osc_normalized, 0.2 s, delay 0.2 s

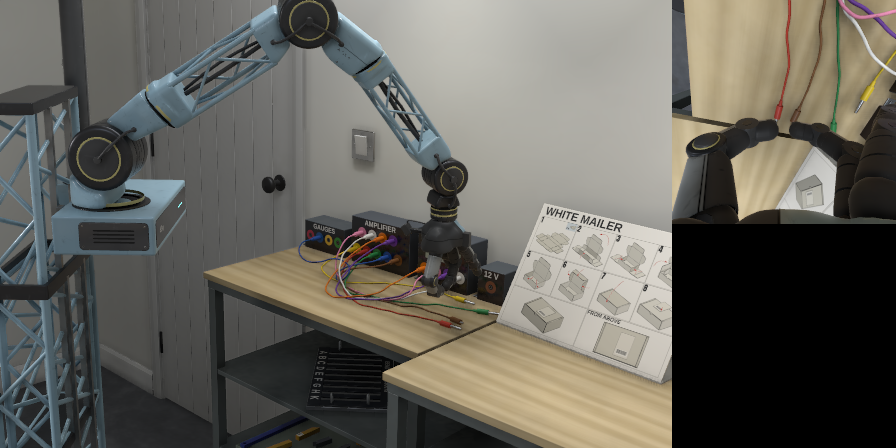R 777 109 83, 3 6 -100, 53 84 7, 12, tips 0 -19 158, 30 122 159, 0 17 160, -30 125 157. Base. Camera 548 -1797 757, -1 97 -26, 100 1 1

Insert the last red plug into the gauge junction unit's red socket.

[-0.023, 0.015, -0.163, 0.083, 0.065, -0.156, 0.84, 0.000, 0.000, 0.000, 0.000, 0.000, 0.000, 0.000, 0.000, 0.000, 0.000, 0.000, 0.000, 0.000, 0.000, 0.000]
